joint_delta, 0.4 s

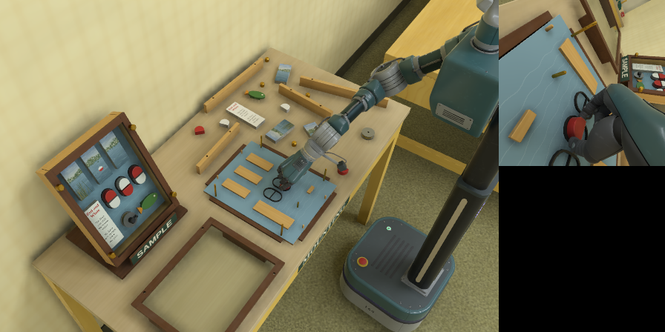R joints 47 -15 -92 70 26 -46 -2, 389 364 28, 39 2 -92, -2 100 1, 18, tips 15 24 124, 15 69 125, 6 45 62, -10 43 56, -22 42 51. Torso joints 777. Base. Camera -159 1197 1326, 41 -48 -77, -76 -65 0

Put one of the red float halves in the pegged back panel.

R496498498486501510496485t501508498i501491498m500500500r500500500l501499501 B500500500
